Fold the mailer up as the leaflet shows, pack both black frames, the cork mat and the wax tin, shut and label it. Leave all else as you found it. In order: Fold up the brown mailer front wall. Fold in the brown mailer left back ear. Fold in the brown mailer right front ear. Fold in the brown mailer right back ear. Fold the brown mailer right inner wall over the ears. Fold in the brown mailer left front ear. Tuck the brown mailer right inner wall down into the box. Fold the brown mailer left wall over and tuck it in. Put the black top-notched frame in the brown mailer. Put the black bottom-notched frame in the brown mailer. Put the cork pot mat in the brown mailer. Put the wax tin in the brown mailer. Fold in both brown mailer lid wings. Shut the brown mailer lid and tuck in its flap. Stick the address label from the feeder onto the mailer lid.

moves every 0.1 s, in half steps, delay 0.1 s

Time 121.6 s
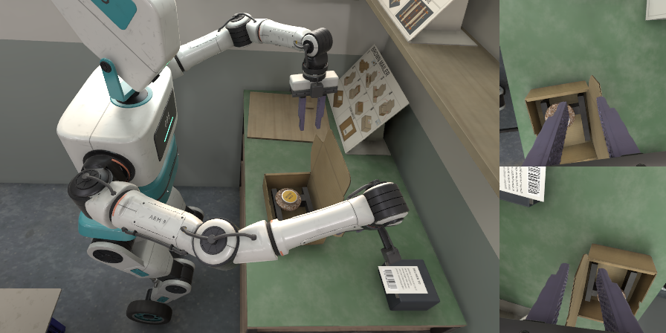C549 R573672352510593536402515491040e496634319 L561663437514599492598487512041e502616495

L526498500
hold
hold
hold
R501514506 L502514499500500500497
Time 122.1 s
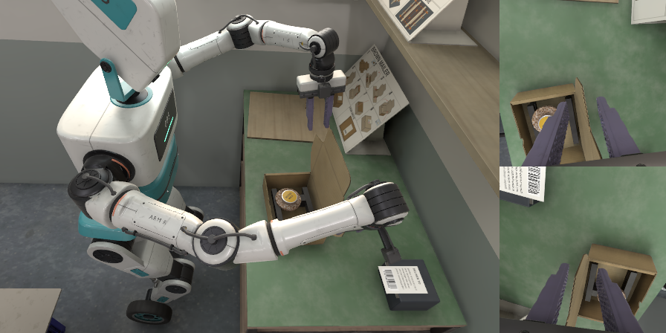C549 R573672352510593536402515491040e496634319 L564662437516598493598485512041e502616493

R505528511501498502490 L505530497499500503490
R507542515499498503500 L510544496500498504500
R507550519499498505485 L510552496499498505486
R505550520 L507552496
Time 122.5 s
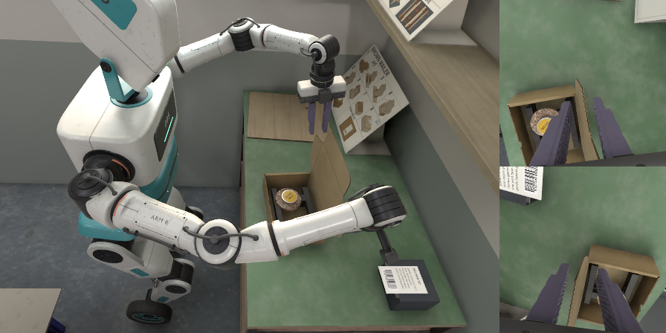C549 R574679355509593536401513489029e497637321 L566670437514599493598487513025e504620492

R504546518500500504500 L505548497499500503500
R504538514499500503500 L504540495500500504500
R501530509499500503475 L501532497500500504475
R491516505 L489518497
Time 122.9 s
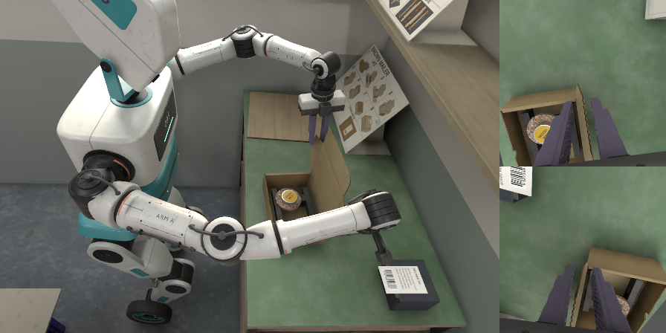C549 R575689358505593535401510489014e499641324 L567680436511599493599490513015e505625491

R482506502500502500500 L477506497499498498500
R481506500500514500500 L476506496498486501500
R478506499502528503500 L478506495497474502500e492492517
R473508502505542504500 L475506494495460503500
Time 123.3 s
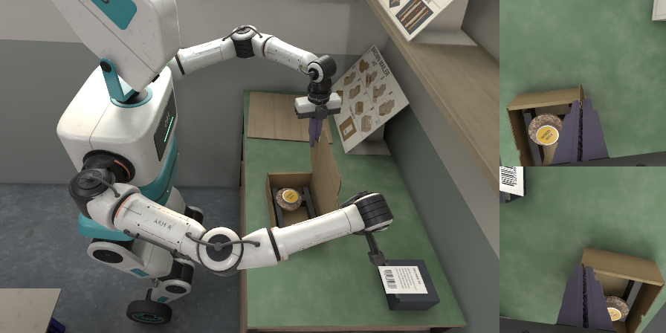C549 R572689358509593536401511497002e495644315 L564681436512599493597489521002e504624495

R470508504505552504500 L473506491494450501500
R466508506505560504500 L474506488492442502500
R465508512506564506500 L475506485493438504500
R467506515506564506500 L477506481493436504500
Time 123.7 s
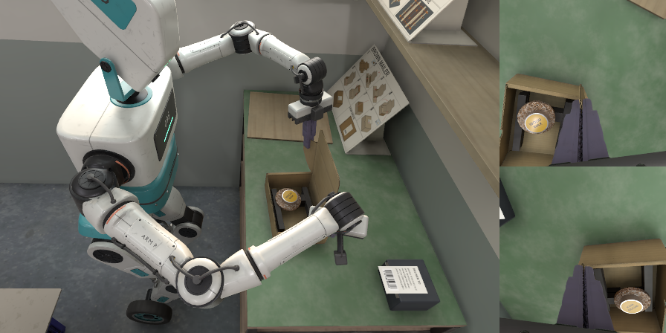C549 R566690359524591533408510537002e485647302 L559681434516599494581490558002e503622497

R469506519506564506500 L479506480492436502500
R471506522506566506500 L479506478492436502500
R474506523506566506500 L481504476493436504500
R478504525506562506500e512488512 L485504476493438504500
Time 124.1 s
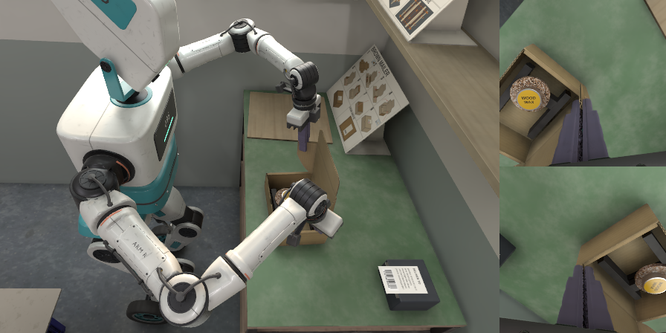C549 R560690363537590523437506578002e482648298 L555681430518598497544494589002e503620495

R481504526506560506500 L488504477492438502500
R483506527505558501500 L488506477493442500500
R484508524506552499500 L486506478494448494500e499482479
R484512519508542490500 L481510481495458489500
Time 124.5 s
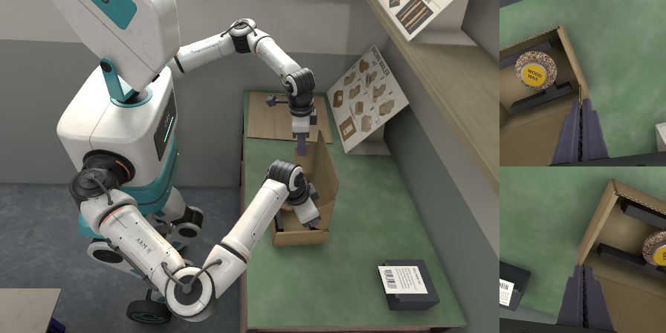C549 R557691369546588509478502598002e486647302 L553682425521598501501499600002e503617490

R482516513508530483500 L477514486496468482500
R483520506507516477500 L473518491499484475500
R483524499504504472500 L471522494503496470500
R485526495503498470500 L470526497505502469500
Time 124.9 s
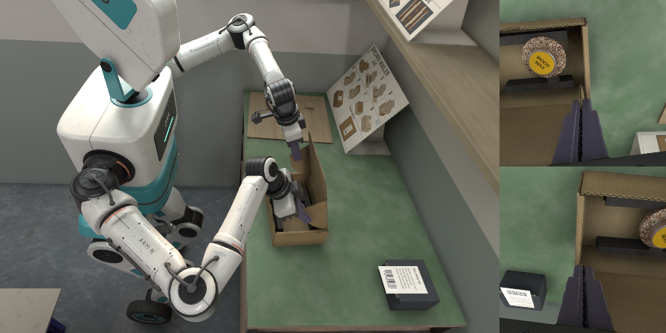C549 R554694371562578504497498600002e482652299 L549685423539592505483502598002e502614491

R487528494502494468500 L473528498506506468500
R490526495498494471500 L477528500507506470500
R490522495499494475500e470524481 L481524500508506474500
R493516497500494484500e480506486 L486520499506504480500
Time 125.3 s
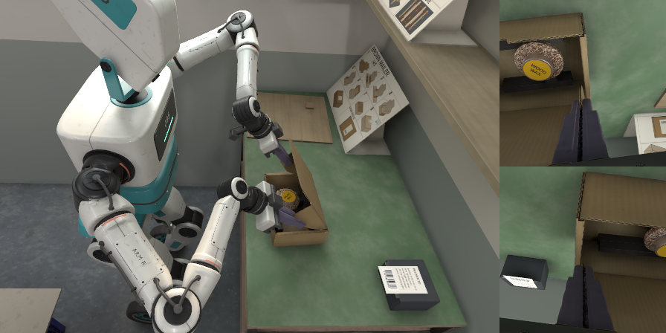C549 R551700370580559507492498600002e474660293 L544691423561579507487502599002e502613488

R496510498499496491500e493490493 L491514501504504488500
R497504499e502486499 L496508500
Re503490501
L500502500500500500500
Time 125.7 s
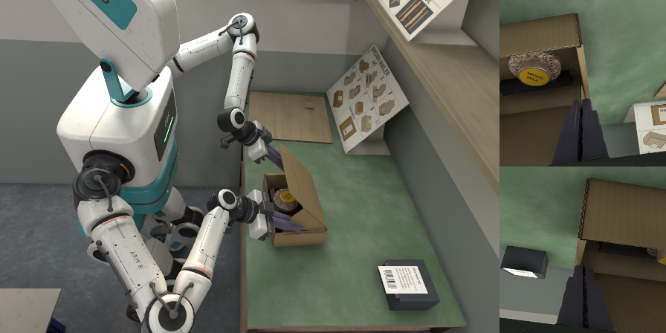C549 R550701370585553509490500599002e473659292 L542693423568573507490500599002e503613486

hold
L500500500
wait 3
L500500500500500500518
hold
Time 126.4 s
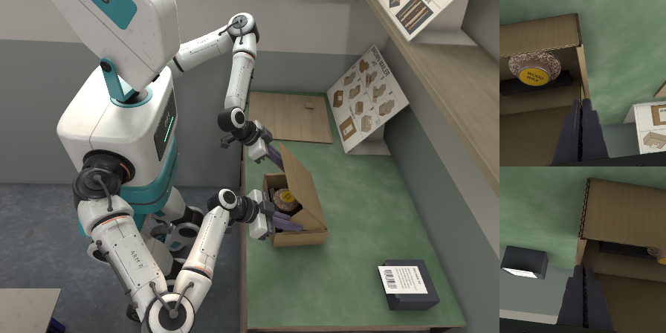C549 R550701370584553509490500599002e473658292 L542692423567574507490500599002e502613487

hold
hold
hold
hold
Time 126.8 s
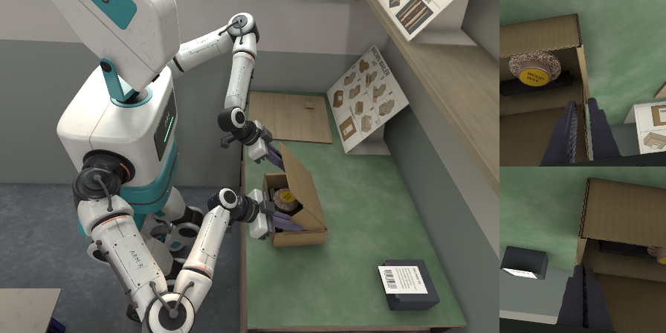C549 R550701370584554509490500599002e473658292 L542693423567574507490500599020e502613487

L500500500
L486496499
L467490496499500503500
L458484497501504509500
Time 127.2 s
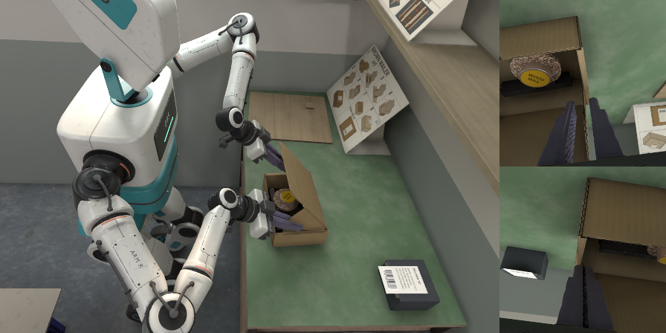C549 R550701370584554509490500599002e473658292 L538692422567574507490500599020e502612486

L457482503505508511500
L469484514512520516500
L482488528521532522500
L491488536526542527500
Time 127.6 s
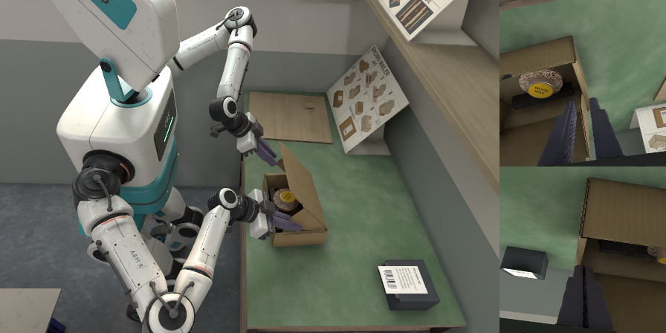C549 R550701370584554509490500599002e473658292 L531688426558581505505490599020e499609493

L497486537527546528508
L499482533527548526500
L502476529525552525514e480494536
L511460522521554522500
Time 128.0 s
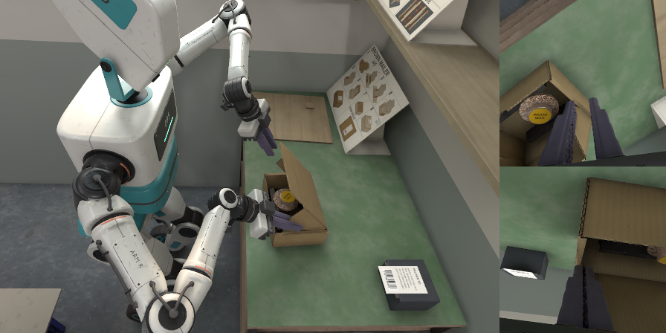C549 R550701370584554509490500599002e473658292 L531684433542591503543477587032e494608504

L522446513515556517511
L528434504509560515500
L531426497507560515509
L536426490507560512500
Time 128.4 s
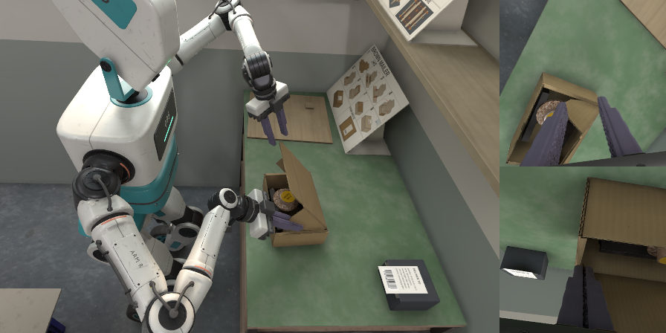C549 R550701370584554509490500599002e473658292 L536670434530595495579479558052e492608508

L539432479509560511503
L541446459511554510500
L540460438513546506500
L533480424511534503500
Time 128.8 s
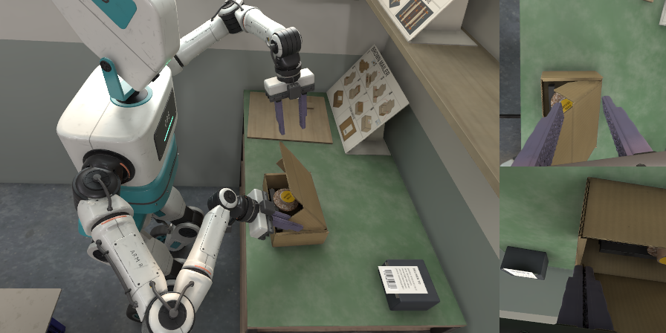C549 R550701370584554509490500599002e473658292 L545658426519598492596483520055e497607495

L525498419506522499500
L517514420503510498500
L511522423
L504524437
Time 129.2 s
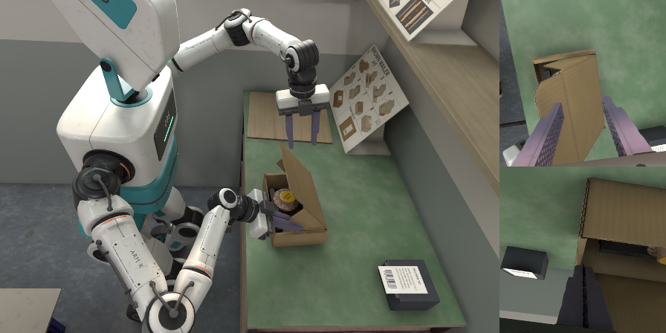C549 R550701370584554509490500599002e473658292 L549659408518598494598483510055e501608477

L493526455e501502471
L478532476498500497500
L465538489499500494500
L467550496499500491500
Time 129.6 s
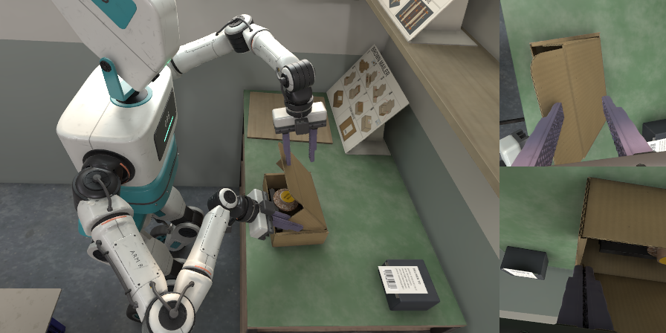C549 R550701370584553509490500599002e473658292 L545666401520598493598480510055e502608474

L477564497501500490476
L498570501501500490500
L518568503502500492500
L533556504
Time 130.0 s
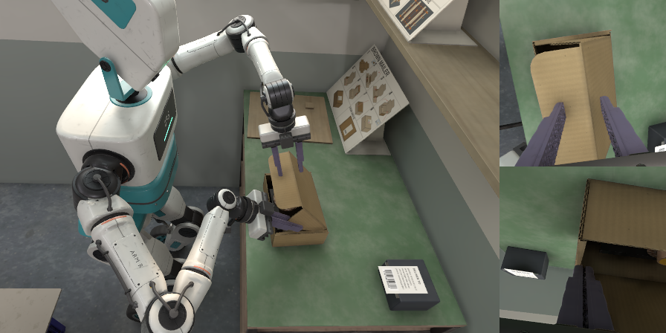C549 R550702369584553507491501600002e474659292 L543678401527596494596473510033e503611477

L533550504
L525540503500500500500
hold
L505516504500500500497
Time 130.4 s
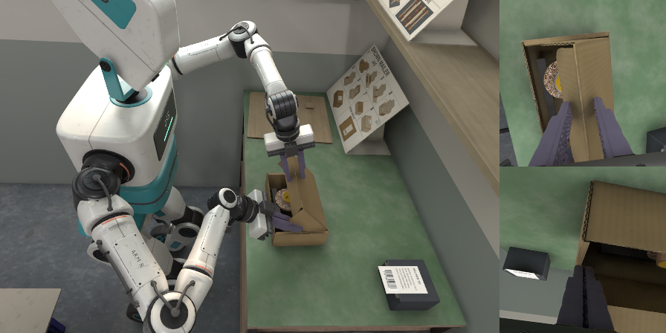C549 R550702369584554507491501600002e474659292 L547683401528596495596472510032e504614476

L504514502500500500508
L502512503
L502512503499500503490
L499512503499500503500
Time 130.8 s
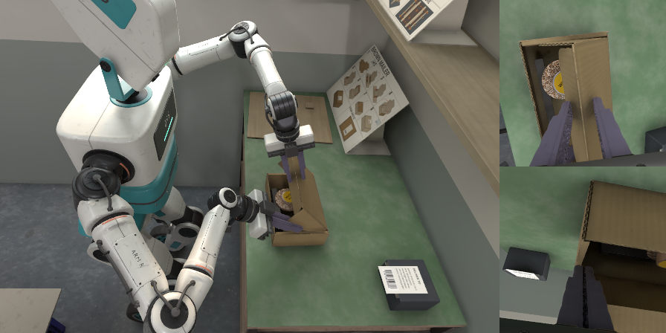C549 R550702369584554507491501600002e474658292 L548683401529596494595472509031e504614476

hold
hold
R500500500500500500500 L500500500500500500500
L495502499499500503507
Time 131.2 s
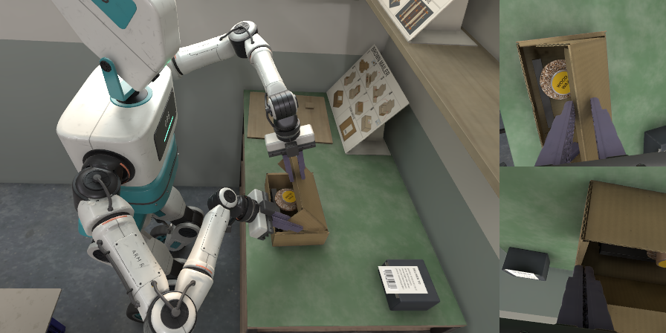C549 R550702369584554507491501600002e474658293 L548683402530595494595471509023e504614477

hold
L497502499
hold
hold
